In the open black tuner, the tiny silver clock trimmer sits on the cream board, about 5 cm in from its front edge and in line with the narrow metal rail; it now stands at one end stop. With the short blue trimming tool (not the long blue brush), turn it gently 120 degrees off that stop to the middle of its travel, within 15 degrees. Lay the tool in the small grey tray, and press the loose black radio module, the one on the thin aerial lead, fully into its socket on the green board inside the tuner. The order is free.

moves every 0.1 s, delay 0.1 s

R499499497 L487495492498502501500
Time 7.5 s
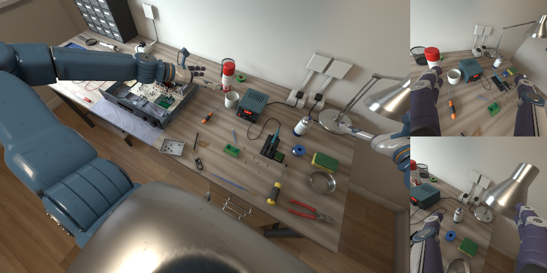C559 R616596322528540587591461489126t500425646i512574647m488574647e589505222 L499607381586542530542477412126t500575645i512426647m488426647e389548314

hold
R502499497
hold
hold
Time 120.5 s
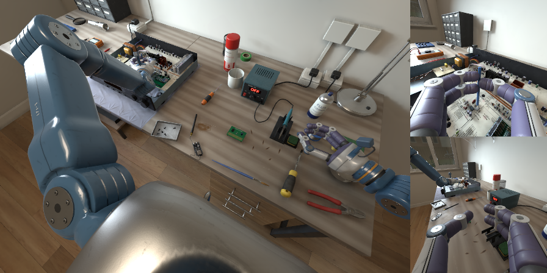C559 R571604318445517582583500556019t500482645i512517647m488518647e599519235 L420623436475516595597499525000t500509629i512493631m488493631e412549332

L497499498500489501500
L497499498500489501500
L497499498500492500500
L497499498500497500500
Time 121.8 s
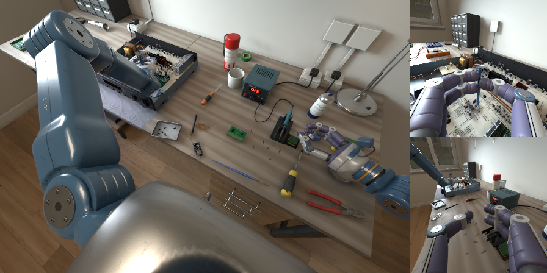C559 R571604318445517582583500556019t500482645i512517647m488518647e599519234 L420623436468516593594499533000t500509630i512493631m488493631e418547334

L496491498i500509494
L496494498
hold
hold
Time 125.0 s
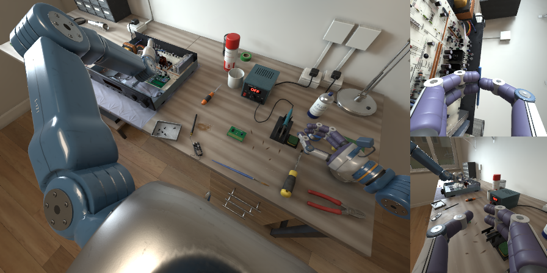C559 R571604318445517582583500556019t500482645i512517647m488518647e599519234 L433618445494526596508404526000t500509630i512493631m488493631e416544332

hold
hold
L495496496500501507500
L492495494499502515500
L489494491499504525500
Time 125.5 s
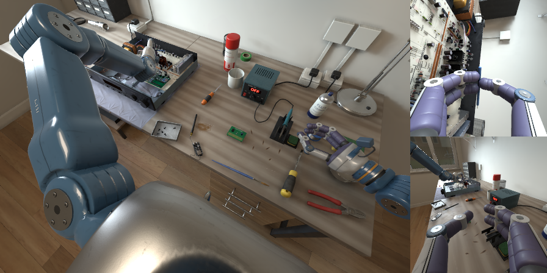C559 R571604318445517582583500556019t500482645i512517647m488518647e599519234 L433618445494525597512404526000t500509630i512493631m488493631e415544332

L486494490499506533500
L484494489499507537500
L484496489499508538500
L484497489500508538500
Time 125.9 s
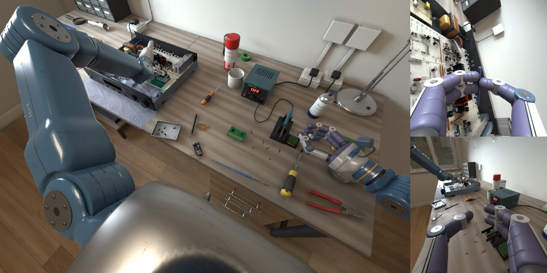C559 R571604318445517582583500556019t500482645i512517647m488518647e599519234 L429617442491524597552418525000t500509630i512493631m488493631e410545329

L484499489499508538500
L484500489499507537500
L484503489499507537500
L486504490500506532500
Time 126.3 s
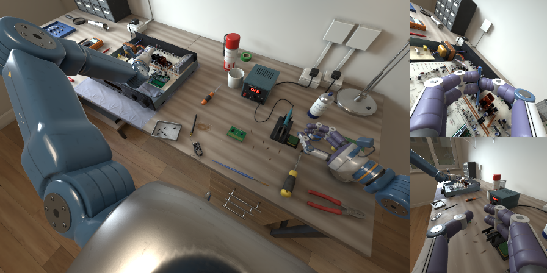C559 R571604318445517582583500556019t500482645i512517647m488518647e599519234 L424617439491520598589458517000t500509630i512493631m488493631e402548326

L488504491500505525500
L490503492499503518500
L492501494499502511500t500491494m500509493
L494501495500501506500
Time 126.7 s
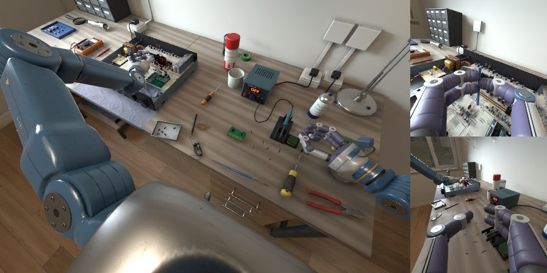C559 R571604318445517582583500556019t500482645i512517647m488518647e599519234 L421620437492517598600496509000t500509630i512493631m488493631e399552325

L495502496
L496501497
L496500497
hold
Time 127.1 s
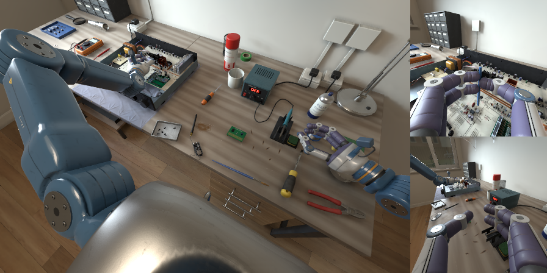C559 R571604318445517582583500556019t500482645i512517647m488518647e599519234 L420622436492516598600500508000t500510630i512494630m488494630e400552326

hold
hold
Lt500489493m500508496
hold
hold
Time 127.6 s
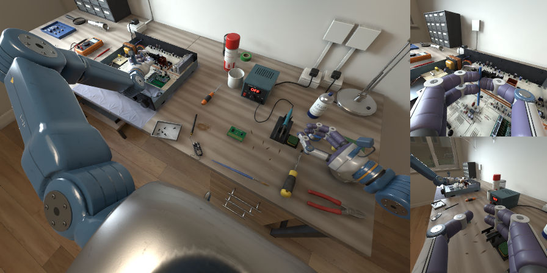C559 R571604318445517582583500556019t500482645i512517647m488518647e599519234 L420622436492516598600500508000t500510631i512494630m488494630e400552326

hold
hold
L497497497
hold
hold
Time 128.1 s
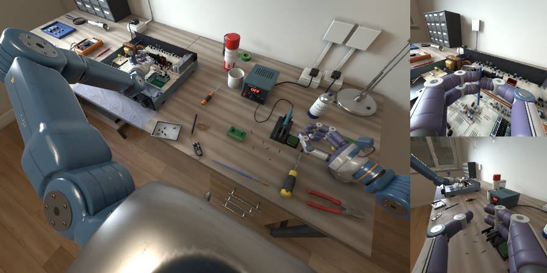C559 R571604318445517582583500556019t500482645i512517647m488518647e599519234 L421622437492516598600500508000t500509631i512494630m488494630e401552326

hold
L495497496500507500500t500484488i500512493m500511493
L495496496500515500500t500481483i500515490m500514490
L493495495500519500500m500515490
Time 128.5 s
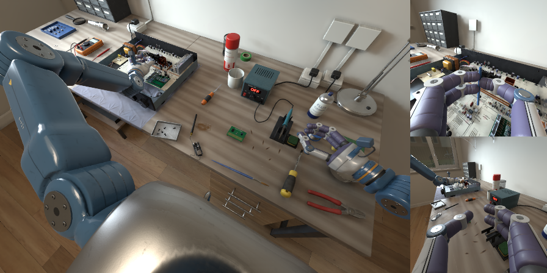C559 R571604318445517582583500556019t500482645i512517647m488518647e599519234 L421622437499516599600499501000t500509631i512494630m488494630e399553325

L493495495500519500500t500480482i500516489m500516490
L494495494500519501500i500516490
L495495494499517501500t500479482
L495495494499511501500
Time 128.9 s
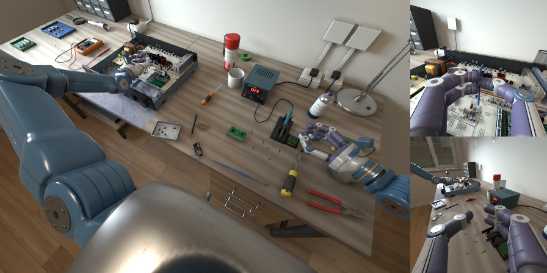C559 R571604318445517582583500556019t500482645i512517647m488518647e599519234 L422622437526516595597500474000t500509631i512494630m488494630e389560318

hold
hold
hold
hold
hold
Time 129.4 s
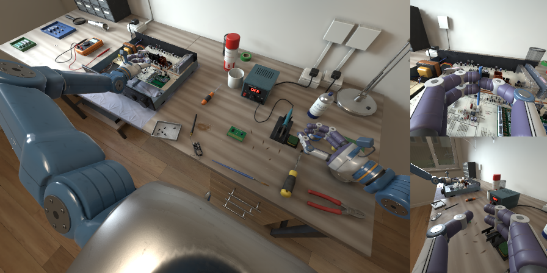C559 R571604318445517582583500556019t500482645i512517647m488518647e599519234 L422622437532517593595500468000t500509631i512494631m488494630e388562317

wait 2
L495494493
hold
L494494493
Lt500479481m500515491
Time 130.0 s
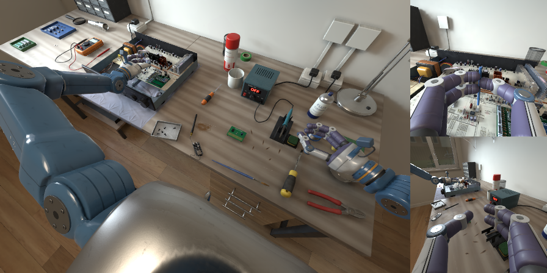C559 R571604318445517582583500556019t500482645i512517647m488518647e599519234 L422622436532517593595500467000t500509631i512494631m488494630e388562317

hold
L494494494500500500500
L494494494500503500500
L495494493500507500500
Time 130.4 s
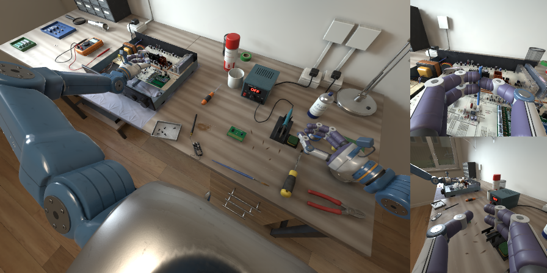C559 R571604318445517582583500556019t500482645i512517647m488518647e599519234 L422622436533517593594500467000t500509631i512494631m488494630e387562316

L495495493500508500500
L495495493500507500500
L496495494
L496495495t500479480i500515491
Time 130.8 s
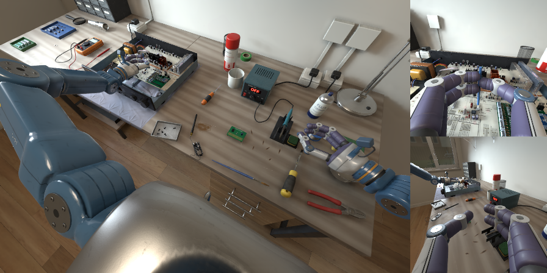C559 R571604318445517582583500556019t500482645i512517647m488518647e599519234 L422622436543516589590500457000t500509631i512494631m488494630e389562318

L495495494499500500500
L495495494
hold
hold
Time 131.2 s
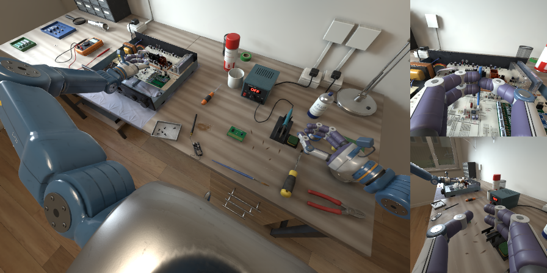C559 R571604318445517582583500556019t500482645i512517647m488518647e599519234 L422623436543517589590499456000t500509631i512494631m488494631e389561318

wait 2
L496495494
L496496494
hold
Lt500478478m500514491
hold
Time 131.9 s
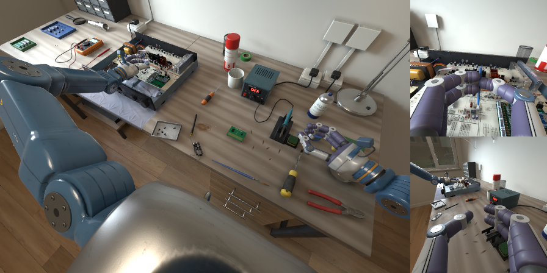C559 R571604318445517582583500556019t500482645i512517647m488518647e599519235 L422623436543517589590499456000t500509631i512494631m488494631e390561319

hold
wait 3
L495495495
L496495495500501500500
L496495495500502500500
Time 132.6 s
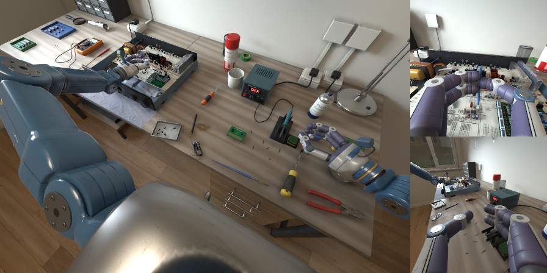C559 R571604318445517582583500556019t500482645i512517647m488518647e599519235 L422623436544517588590499456000t500509631i512494631m488494631e390561319

hold
L496496495500498501500
hold
hold
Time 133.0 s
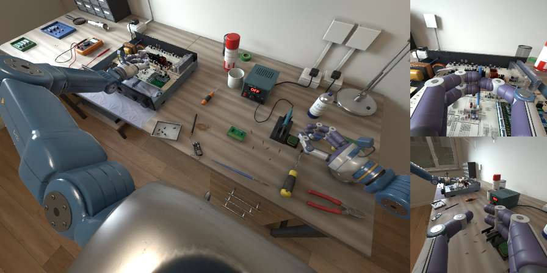C559 R571604318445517582583500556019t500482645i512517647m488518647e599519235 L422623436544517588590500456000t500509631i512494631m488494631e390561319

Li500514492m500514492
hold
hold
L495495495500493500500
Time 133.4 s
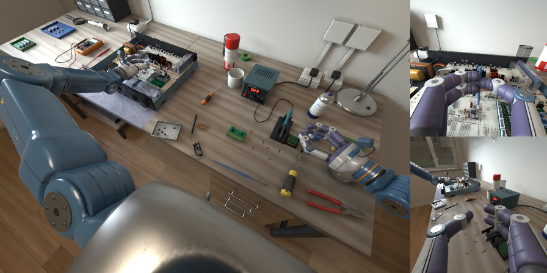C559 R571604318445517582583500556019t500482645i512517647m488518647e599519235 L422623436543517589590500456000t500509631i512494631m488494631e390561319

L494495495500487500500
L494495495500484500500
L494495495500483500500
L495495495500483500500
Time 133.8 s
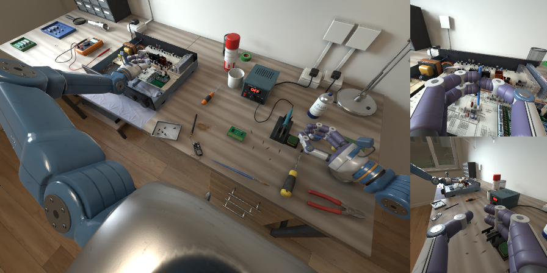C559 R571604318445517582583500556019t500482645i512517647m488518647e599519235 L422623437525516595597499475000t500509631i512494631m488494631e389561318

L495496495500484500500
L495496496500483501500
L495497496500484501500
L495497497500484500500
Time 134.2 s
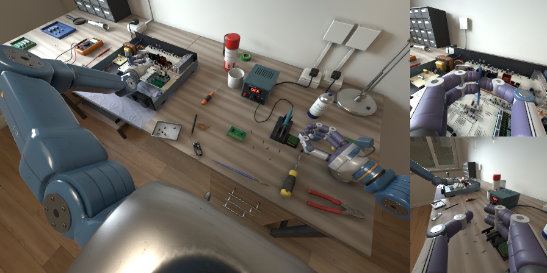C559 R571604318445517582583500556019t500482645i512517647m488518647e599519235 L421623436505517598600500495000t500509631i512494632m488494631e393557321

L495497497500485500500
L496498497500489500500
hold
hold
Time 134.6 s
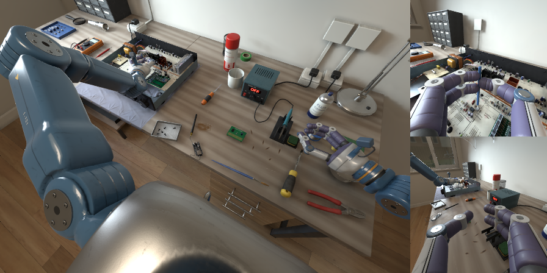C559 R571604318445517582583500556019t500482645i512517647m488518647e599519235 L420623436488516598599499512000t500509631i512493632m488493632e402551327

hold
hold
hold
L496498498500494501500
L496498498500487500500
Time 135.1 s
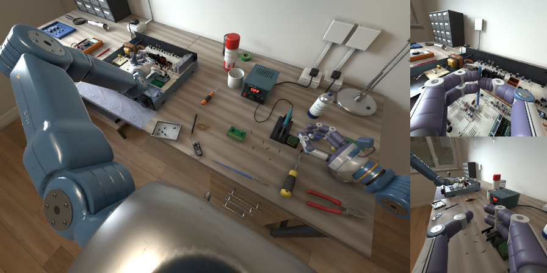C559 R571604318445517582583500556019t500482645i512517647m488518647e599519235 L420623436487516598599499513000t500509631i512493632m488493632e406550329

L497498498500485500500t500480480m500514492
L497499498500484501500
L497499498500483501500
L497499497500485501500t500487492m500514490
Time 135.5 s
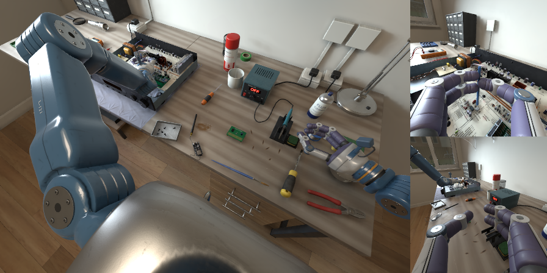C559 R571604318445517582583500556019t500482645i512517647m488518647e599519235 L420623436469516594595500531000t500505627i512494632m488494632e416548334

L498497497500490500500t500504508i500501499m500501499
Lt500512514i500493504m500493504
Lm500494503
Li500495502
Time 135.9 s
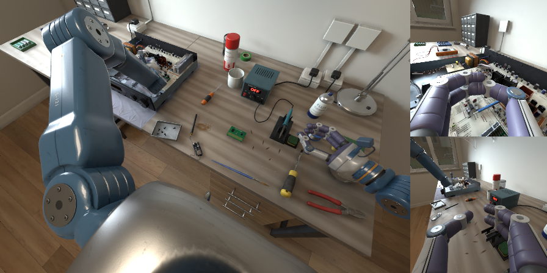C559 R571604318445517582583500556019t500482645i512517647m488518647e599519234 L420623436456516588589499545000t500494618i512501629m488501629e426547337

hold
R499499498500500500500 L499498498500500500500
hold
L498498497
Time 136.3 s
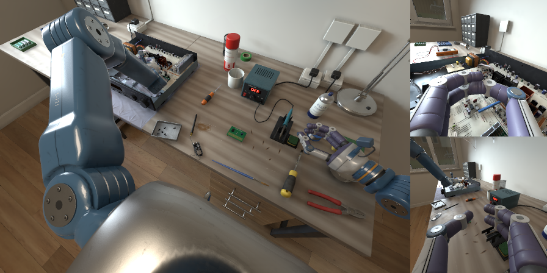C559 R570604318445517581583500556019t500482645i512517647m488518647e599519234 L420623436456516588589499545000t500494619i512499630m488499630e426547337

hold
hold
L497498498
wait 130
L495496498496501507500
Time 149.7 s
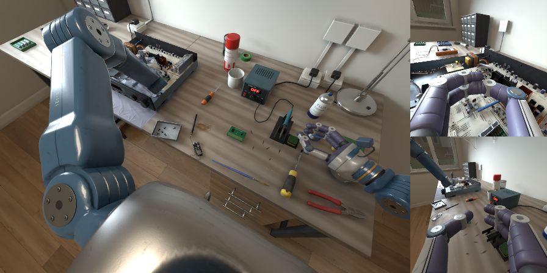C559 R570604318445517581583500556019t500482645i512517647m488518647e599519235 L420623436456516588589499545000t500494619i512499630m488499630e427547337

L493495499492503514500t500511509
L490492500487506523500t500512510i500495501m500495501
L488491500482507530500t500514510i500494501m500494501
L486491500480508534500t500519510i500488501m500488501
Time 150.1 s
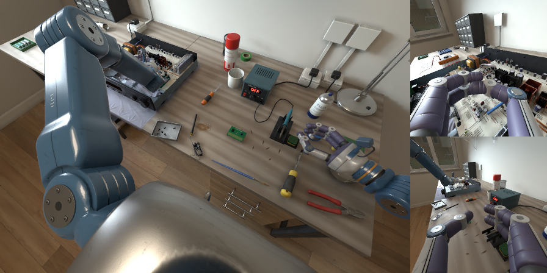C559 R570604318445517581583500556019t500482645i512517647m488518647e599519235 L418622436457518589589527537000t500496620i512498630m488499630e424546336

L486492501480508535500t500514509i500493500m500493500
L486494501480508535500t500516507i500490500m500490500
L487495500479508535500t500507502i500495500m500495500
L487496500479509535500t500507501i500493500m500493500
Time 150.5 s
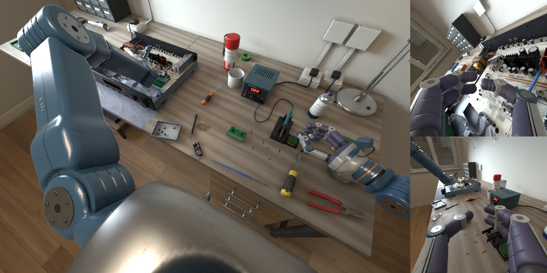C559 R570604318445517581583500556019t500482645i512517647m488518647e599519235 L413620438457523587561579509010t500514629i512487631m488487631e417545333

L487497500480509535500
L486498500480508535500t500505500i500495500m500495500
L487498501480508535500t500504500i500496500m500496500
L489498500482507530500t500504500i500496500m500496500
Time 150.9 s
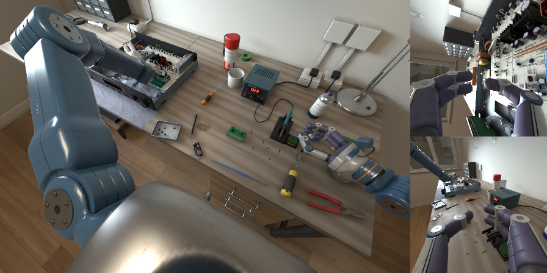C559 R570604318445517581583500556019t500482645i512517647m488518647e599519235 L410620439456526586521596482020t500519629i512482631m488482631e415545332

L490498499486505524500
L492498498491503516500
L494498498493502511500
L495498497496501506500
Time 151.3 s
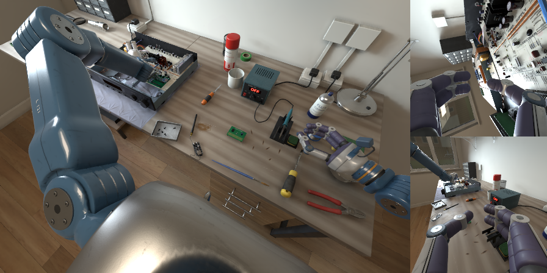C559 R570604318445517581583500556019t500482645i512517647m488518647e599519235 L407620440454527584489593464026t500522630i512479631m488479631e415545332

hold
hold
hold
hold
L497497497500497497500
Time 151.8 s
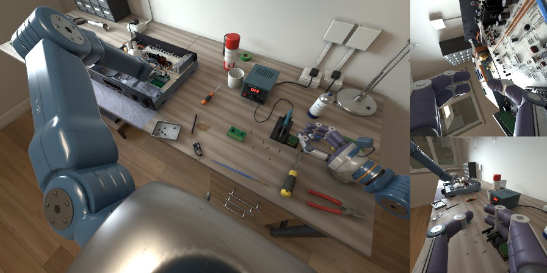C559 R570604318445517581583500556019t500482645i512517647m488518647e599519235 L407620440454528584486591462026t500522630i512479631m488479631e415545332

L498497497499494493500
L499497498498490488500
L499497498498487484500
L501496498498486482500
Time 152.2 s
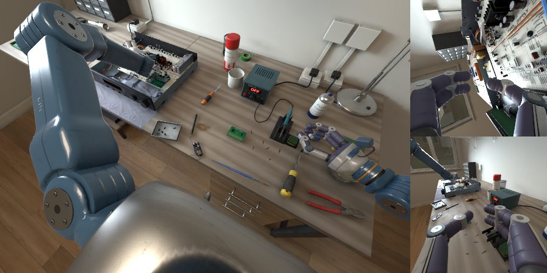C559 R570604318445517581583500556019t500482645i512517647m488518647e599519235 L407620440449535579501591460026t500522630i512479631m488479631e418544333

L502497497497485482500
L503497497497485482500
L505497497496485482500
L506498497495487481500
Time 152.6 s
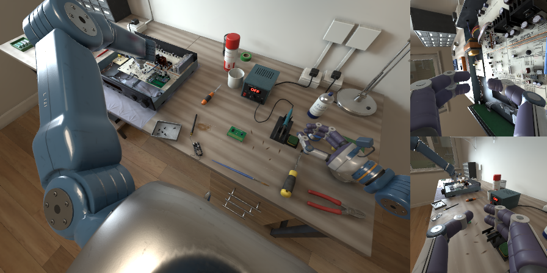C559 R570604318445517581583500556019t500482645i512517647m488518647e599519235 L409620440446552566534585460026t500522630i512479631m488479631e424541334

L506498496493490481500
L508499495491493481500
L511502494489497480500
L517506492488500480500
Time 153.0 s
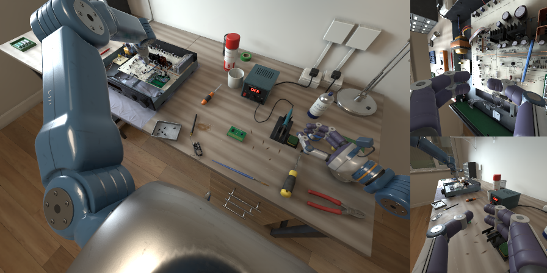C559 R570604318445517581583500556019t500482645i512517647m488518647e599519235 L414621440455573552560567457026t500522630i512479631m488479631e428540335

L521508490488501481500
L521509489489502484500
L518508490491502487500
L513506490494501491500
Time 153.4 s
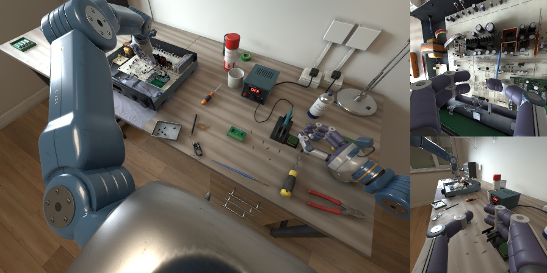C559 R570604318445517581583500556019t500482645i512517647m488518647e599519235 L424625439479590538574540446026t500522630i512479631m488479631e431543337

L508503491496500494500
L502501492498500497500
hold
hold
